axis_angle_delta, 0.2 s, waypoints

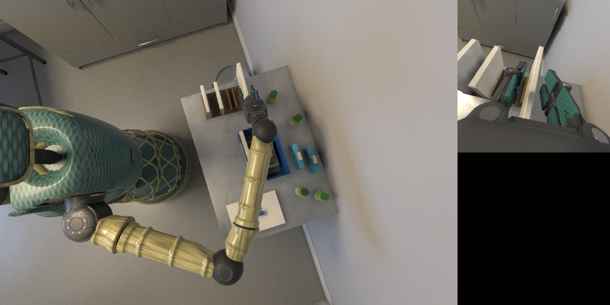R 701 197 188, -13 79 -60, 99 16 -1, 36. Base. Camera 599 -111 1154, 0 8 -100, 99 -12 -1

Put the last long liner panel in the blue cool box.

position: 0.2 3.1 -0.8; rotation: 0.52 -0.13 -0.85 0.9
base: 0.0 0.0 0.0
